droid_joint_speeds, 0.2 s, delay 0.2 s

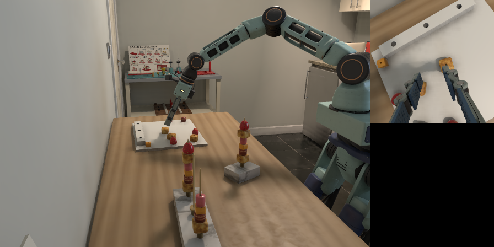R joints 55 60 43 76 -48 36 10, 665 -327 89, 41 -8 -91, -21 -98 -1, 44. Torso joints 405. Base. Camera 793 1010 504, -14 -94 -31, -99 15 -1

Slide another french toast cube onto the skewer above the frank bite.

[-0.02, 0.07, -0.02, -0.14, 0.02, 0.04, -0.05, 0.68, 0.000, 0.000, 0.000, 0.00]
